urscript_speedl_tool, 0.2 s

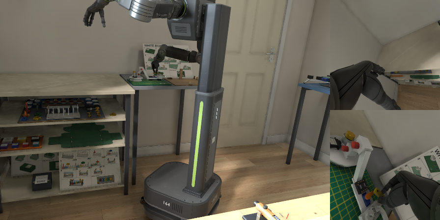R -53 332 2108, 12 98 13, -65 -2 76, 2, tips 13 28 105, 14 49 105, 5 37 56, -8 35 50, -18 34 45. L -344 9 1434, 0 100 0, 87 0 -50, 81, tips 13 10 103, 18 -89 104, 3 -90 105, -11 -90 102, -24 -88 86. Base. Camera 1205, 2 29 96, 100 -6 0

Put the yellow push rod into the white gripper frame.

speedl(in_tool([-0.004, -0.002, 0.001, 0.01, 0.03, 0.02]), a=5) # right
rq_move(255) # right
set_thumb([0.000, 0.000, 0.000]) # right
set_index([0.000, 0.000, 0.000]) # right
set_middle([0.000, 0.000, 0.000]) # right
set_ring([0.000, 0.000, 0.000]) # right
set_little([0.000, 0.000, 0.000]) # right
speedl(in_tool([0.000, 0.000, 0.000, 0.00, 0.00, 0.00]), a=5) # left
rq_move(0) # left
set_thumb([0.000, 0.000, 0.000]) # left
set_index([0.000, 0.000, 0.000]) # left
set_middle([0.000, 0.000, 0.000]) # left
set_ring([0.000, 0.000, 0.000]) # left
set_little([0.000, 0.000, 0.000]) # left
set_base([0.000, 0.000, 0.00])
